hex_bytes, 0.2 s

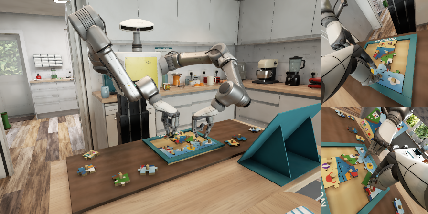R 39 315 808, 0 100 -1, 90 -1 -44, 0, tips 16 38 135, 17 61 135, 7 47 73, -10 45 65. L 177 335 810, -1 100 1, 96 2 -30, 10, tips 16 -32 134, 17 -69 136, 6 -48 78, -11 -44 71. Base. Camera 412, -1 24 97, 100 3 0

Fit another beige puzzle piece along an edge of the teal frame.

9F899B8227F87E6A35FFF8008008008008008008008008008008008009DC9F07CF7E17FD493E7A80080080080080080080280F80C800800800800800800
